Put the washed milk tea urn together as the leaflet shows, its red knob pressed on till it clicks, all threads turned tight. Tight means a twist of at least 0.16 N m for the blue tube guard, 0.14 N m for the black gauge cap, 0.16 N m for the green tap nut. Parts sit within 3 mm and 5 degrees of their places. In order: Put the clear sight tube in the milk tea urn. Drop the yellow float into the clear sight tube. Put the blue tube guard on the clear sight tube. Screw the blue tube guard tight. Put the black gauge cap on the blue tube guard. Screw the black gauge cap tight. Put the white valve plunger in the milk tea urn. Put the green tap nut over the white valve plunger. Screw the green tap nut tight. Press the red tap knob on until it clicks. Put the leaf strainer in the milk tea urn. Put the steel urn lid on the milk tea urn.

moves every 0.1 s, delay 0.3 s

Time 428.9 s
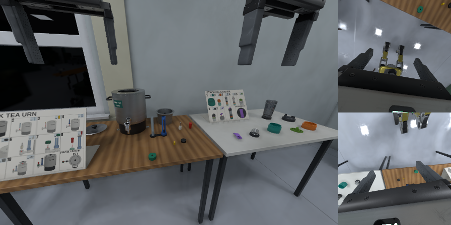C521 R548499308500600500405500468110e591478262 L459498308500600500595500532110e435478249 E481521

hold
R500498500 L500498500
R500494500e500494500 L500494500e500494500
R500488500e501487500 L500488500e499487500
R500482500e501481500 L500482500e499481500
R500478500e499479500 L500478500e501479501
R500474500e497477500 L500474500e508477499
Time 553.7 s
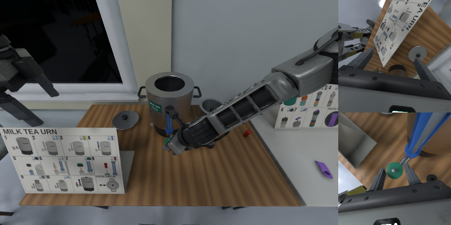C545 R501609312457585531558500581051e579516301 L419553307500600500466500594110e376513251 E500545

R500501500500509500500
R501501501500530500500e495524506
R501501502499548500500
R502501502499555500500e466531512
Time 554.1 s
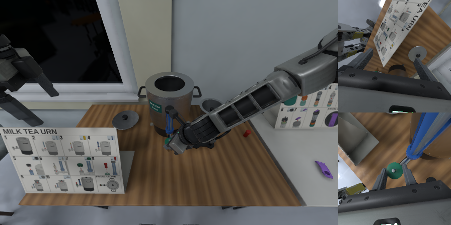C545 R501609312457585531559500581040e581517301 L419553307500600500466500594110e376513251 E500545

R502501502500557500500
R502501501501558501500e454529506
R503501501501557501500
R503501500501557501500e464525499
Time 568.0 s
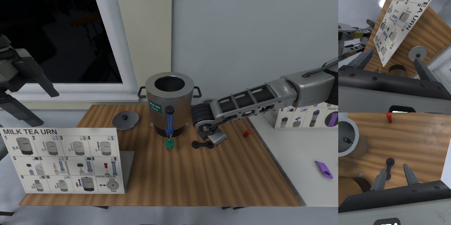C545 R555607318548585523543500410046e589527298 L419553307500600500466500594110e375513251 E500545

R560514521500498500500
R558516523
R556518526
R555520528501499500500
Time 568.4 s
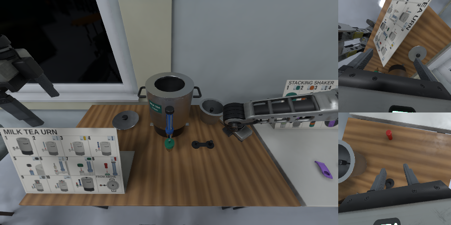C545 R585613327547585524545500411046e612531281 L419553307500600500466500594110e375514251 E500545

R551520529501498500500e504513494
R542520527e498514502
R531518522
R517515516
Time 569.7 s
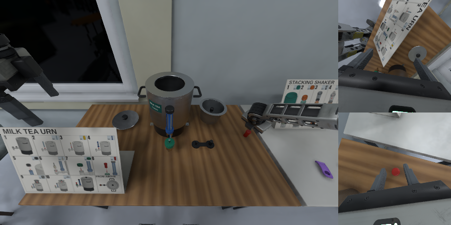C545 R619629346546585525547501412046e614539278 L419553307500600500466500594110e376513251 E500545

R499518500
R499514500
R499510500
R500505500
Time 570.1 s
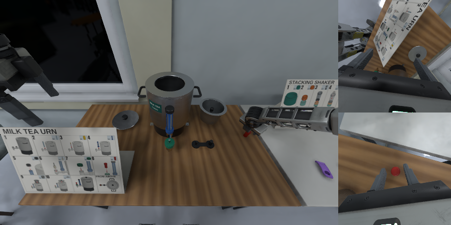C545 R618636346546585526549501413046e612544280 L419553307500600500466500594110e376513251 E500545

R500503500
hold
hold
R501500500500500500466
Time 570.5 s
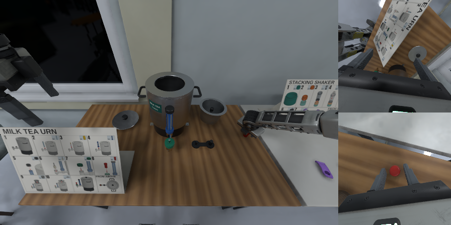C545 R618639346546585526549501413046e611545281 L419553307500600500466500594110e376513251 E500545

hold
hold
hold
hold
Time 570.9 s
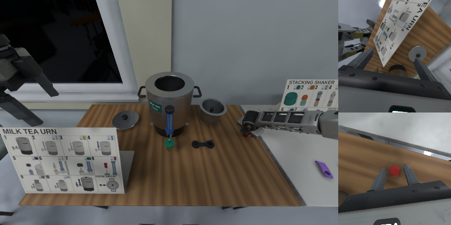C545 R618640347546585526549501413046e611545281 L419553307500600500466500594110e376513251 E500545

hold
hold
hold
hold
hold
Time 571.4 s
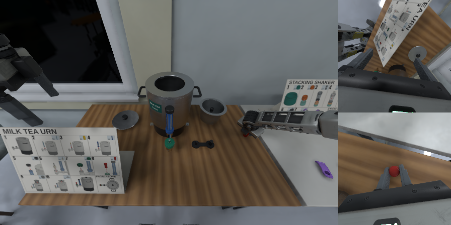C545 R618640347546585526549501413025e611545281 L419553307500600500466500594110e376513251 E500545

R496488498
R491475496500499500500
R480466492500495500500
R467462488499491499500e512477489
R457461486499487499500e508478493
R450462484499485500500e506480494
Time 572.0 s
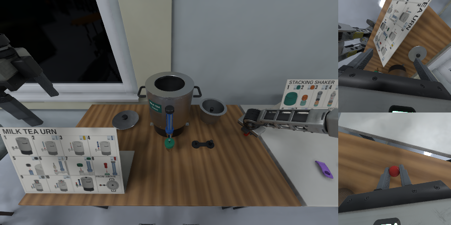C545 R616635346546585527549501413025e613542279 L419553307500600500466500594110e376513251 E500545

R446464483500484500500
R444466483500484500500
R441470483499484500500
R439473483499484500500e487489516
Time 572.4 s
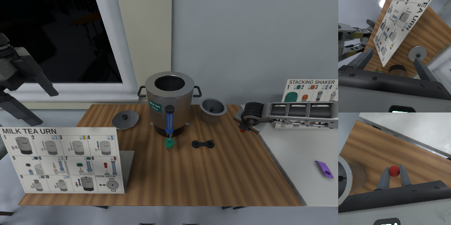C545 R599618340541585534564500423025e617533275 L419552307500600500466500594110e376513251 E500545

R438476483500483500500e482487521
R437478483500483500500e476490525
R436481483500484500500e469491529
R436483483500484500500e464492530
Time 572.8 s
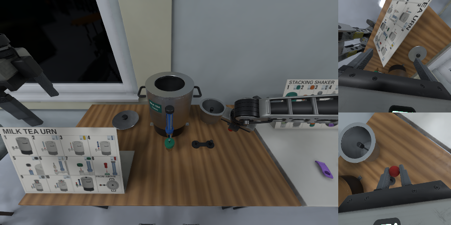C545 R570603331530585544583500444025e613527281 L419553307500600500466500594110e376513251 E500545

R436485483499484500500e460494529
R435488482499484500500e455494528
R434491482500483500500e449495526
R435492483500484500500e448497522
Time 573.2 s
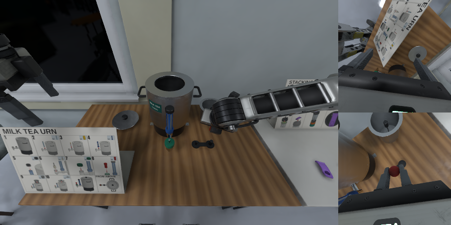C545 R542594324518584550594500466025e597524294 L419553307500600500466500594110e376513251 E500545

R441495485500486501500e451500516
R452499488500488501500
R469504493500492501500
R483508496500496500500
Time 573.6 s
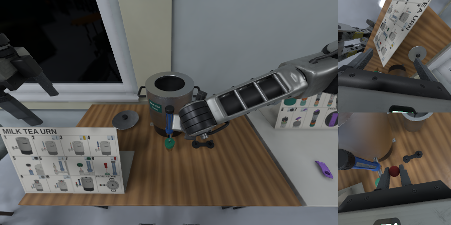C545 R517591317508585553599499487025e580522302 L419553307500600500466500594110e376513251 E500545

R493506498500498500500
hold
hold
hold
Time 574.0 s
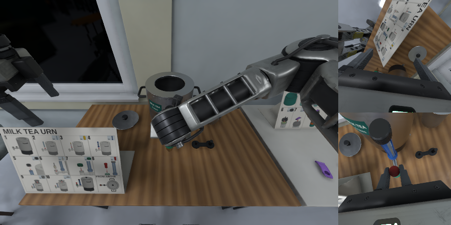C545 R502593313501585553600499499025e567525305 L419553307500600500466500594110e376513251 E500545

R501500500
R501501500499500501500
R501502500
R500504500
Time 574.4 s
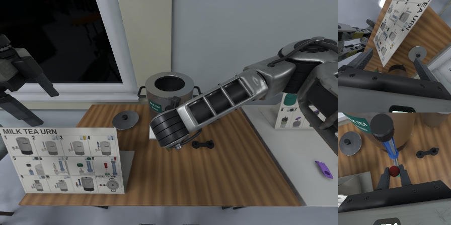C545 R502593313500585553600500500025e567525305 L419553307500600500466500594110e376513251 E500545

R500506500
R500506500
R501506500
R500506500
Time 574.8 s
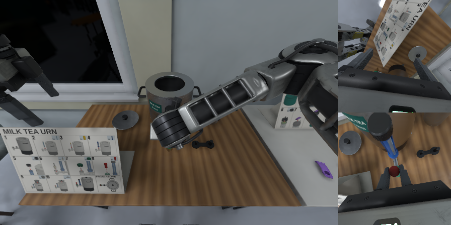C545 R502594313500585553600500500025e568526305 L419553307500600500466500594110e376513251 E500545

R500506500
R500505500
hold
hold
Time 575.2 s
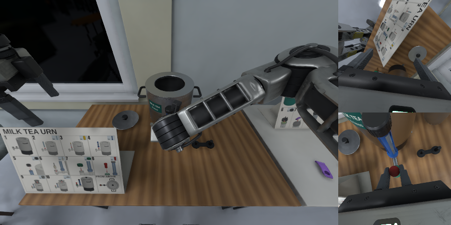C545 R502597313500585552600500500025e567527305 L419553307500600500466500594110e376513251 E500545

R500503500
R500505500
R500507500
R500509500500500500500
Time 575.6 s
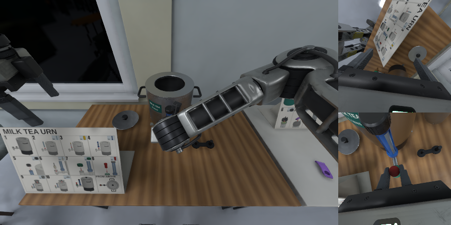C545 R502598313500585553600501500025e567528305 L419553307500600500466500594110e376513251 E500545

R501510499
R501511499
hold
R501512499
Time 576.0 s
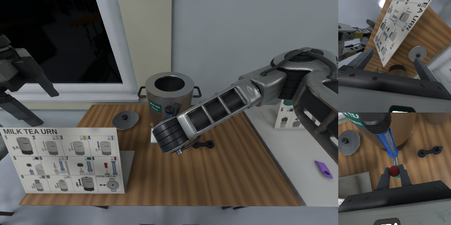C545 R502598314499584554600501500025e567529306 L419553307500600500466500594110e376513251 E500545

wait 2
R502509499
R502507499
R502504500
R501502500
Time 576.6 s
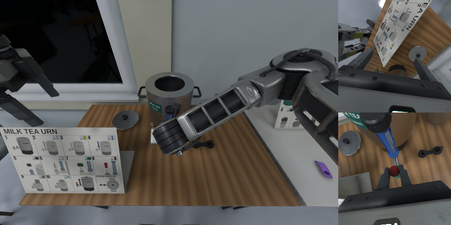C545 R501598314499584555600501500025e567529306 L419553307500600500466500594110e376514251 E500545

hold
hold
hold
R500500500500500500500
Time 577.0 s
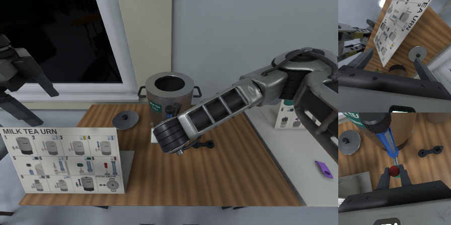C545 R502598313499585553600501500025e567529305 L419553307500600500466500594110e376513251 E500545

hold
hold
hold
R500500500500500500513
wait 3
R501496500
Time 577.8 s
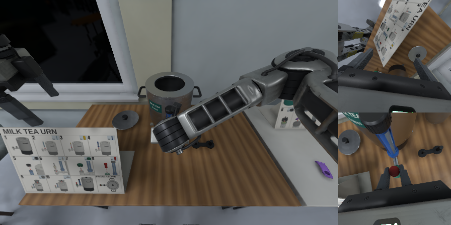C545 R501598313499585553600501500038e567529305 L419553307500600500466500594110e376513251 E500545

R501485500499500499500
R506474502
R518467507
R533470515499500500506
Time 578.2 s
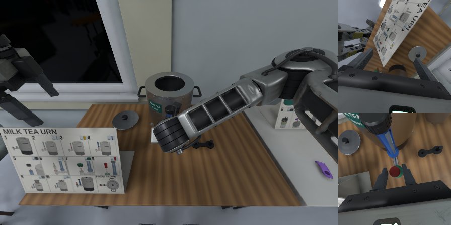C545 R502597313499585553600501500038e568527305 L419553307500600500466500594110e376513251 E500545

R547483524497500500500
R554497531496500500500e558497474
R555506535496501500500e552502472
R553512537496501499500e544505473
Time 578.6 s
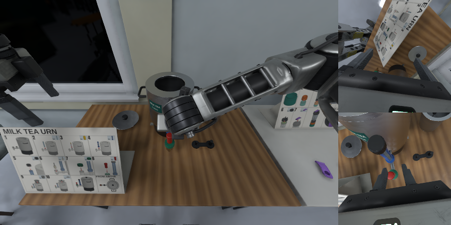C545 R512584318500586552600500500044e585520300 L419553307500600500466500594110e376513251 E500545

R551516539496500499500
R548518541496500500500
R545520543496500500500
R542522546496500499500
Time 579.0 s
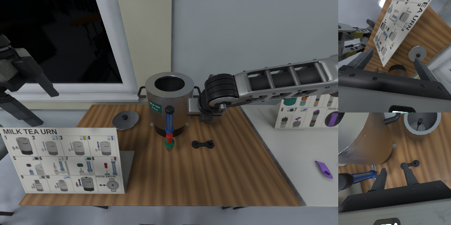C545 R536587333500589546600500499044e604522288 L419553307500600500466500594110e376513251 E500545

R539524547496500499500
R535525549496500500500e489510510
R532525551497500500500
R526525551497500499500
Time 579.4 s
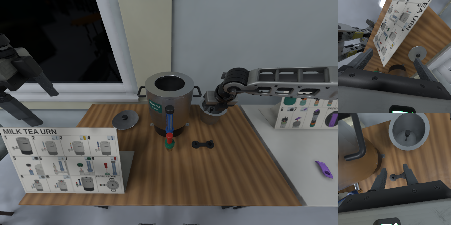C545 R555596353501592540600500499044e607528286 L419553307500600500466500594110e376513251 E500545

R519523545497500499500
R512521536498500500500
R505517523
R500512512
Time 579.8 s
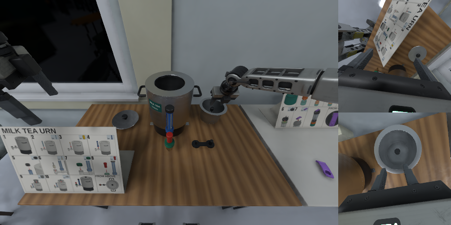C545 R569606374501594535600499499044e596534295 L419552307500600500466500594110e376513251 E500545

R498506505
hold
hold
hold
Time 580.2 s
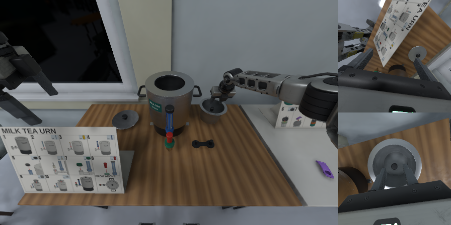C545 R572613383501594533600500499044e589540298 L419552307500600500466500594110e376513251 E500545

hold
R498511501
R498523502
R498529501501500501500
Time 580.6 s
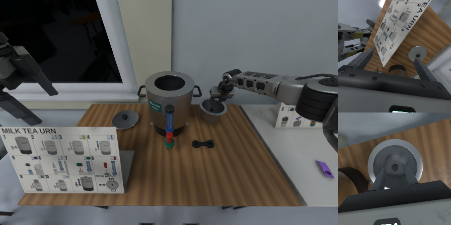C545 R571613383501594534600499499044e589540298 L419552307500600500466500594110e376513251 E500545

R499527501
R500522500
R500516500
R500510501
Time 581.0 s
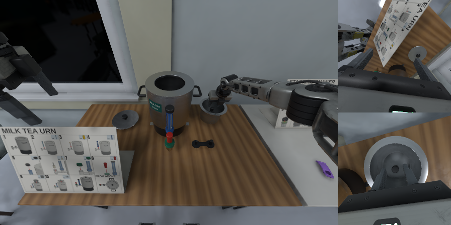C545 R571623384500594534600500499044e585547299 L419552307500600500466500594110e376513251 E500545

R500505500
hold
hold
hold
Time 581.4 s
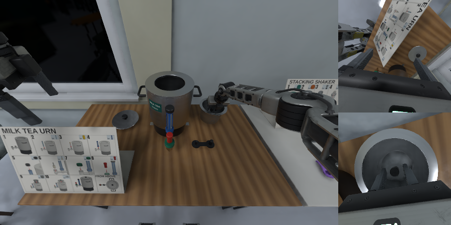C545 R571629384500594535600500499044e582550299 L419552307500600500466500594110e376513251 E500545

R500500500500499500465
hold
hold
hold
hold
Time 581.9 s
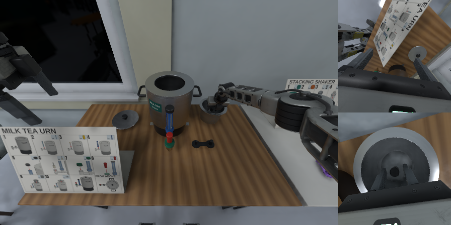C545 R571629384500594535600500500024e582550299 L419552307500600500466500594110e376513251 E500545

hold
R500487500
R500472500
R501455501
R500445501
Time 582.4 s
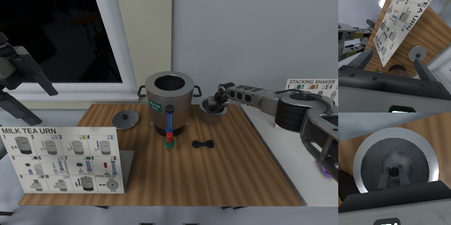C545 R570627384500594534600500500021e583549299 L419552307500600500466500594110e376513251 E500545

R499436501
R497432501
R495430501500501500500e504462498
R493430501
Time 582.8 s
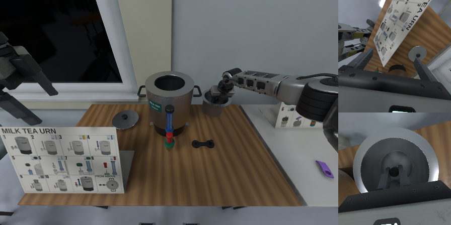C545 R570605384500594535600500500021e591536298 L419552307500600500466500594110e376513251 E500545

R488431500
R482434498
R473437497
R464443495
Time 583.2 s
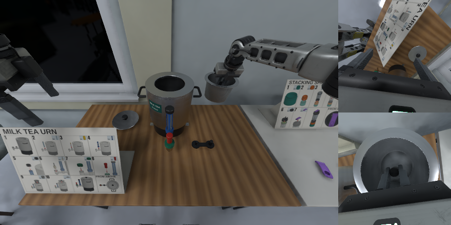C545 R567576384500594535600500499021e591522297 L419553307500600500466500594110e376513251 E500545

R452454492
R444465489
R438477487
R435487485
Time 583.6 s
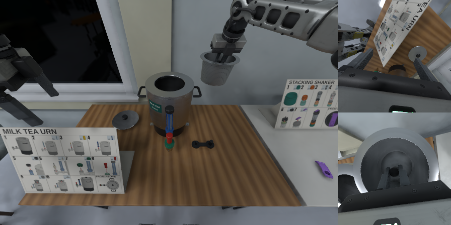C545 R552551382500594534600500499021e582510298 L419553307500600500466500594110e376513251 E500545

R434497484
R436502484
R443505485500500500500
R453508487
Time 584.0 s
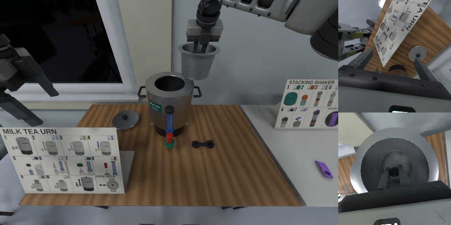C545 R524545375500594534600500499021e568506301 L419553307500600500466500594110e376513251 E500545

R469510492
R484511496
R495507498
R499502499
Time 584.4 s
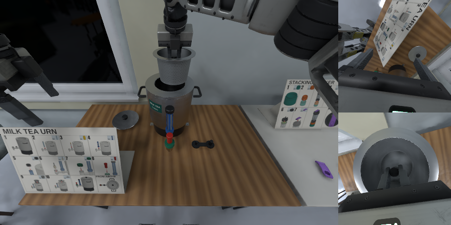C545 R504548370501594534600500499021e555506302 L419553307500600500466500594110e376513251 E500545

hold
hold
hold
R500500499501500500500
R500505499
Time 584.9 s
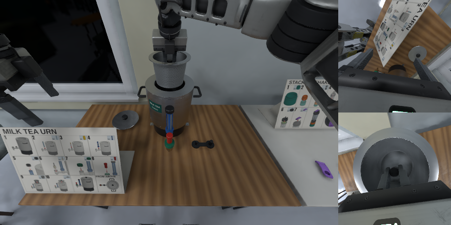C545 R502550370500594534600500499021e554507302 L419553307500600500466500594110e376513251 E500545

R500511499
R500518500
R500523500
R500528499
R500529500
